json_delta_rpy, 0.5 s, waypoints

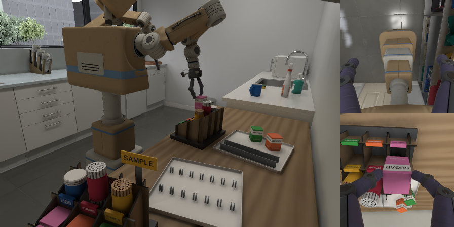R 234 -422 1041, -3 -22 -98, 99 -13 0, 46, tips 0 -32 146, 0 31 146. L 349 -5 1152, 0 0 -100, 0 -100 0, 126, tips 0 75 146, 0 -74 147. Base. Camera -790 -872 1309, 81 49 -32, 53 -85 3

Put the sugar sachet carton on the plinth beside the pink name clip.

{"right": {"position": {"x": 1.9, "y": -1.5, "z": -43.6}, "rotation": {"roll": -0.6, "pitch": 0.1, "yaw": 0.0}, "grip": 0.25, "thumb": {"thumb_x": 0.0, "thumb_y": 8.6, "thumb_z": -1.8}, "index": {"index_x": 0.0, "index_y": -12.7, "index_z": -2.6}}, "left": {"position": {"x": 0.6, "y": 0.2, "z": -0.1}}, "base": {"forward": 0.0, "left": 0.1, "turn_left": 0.0}}
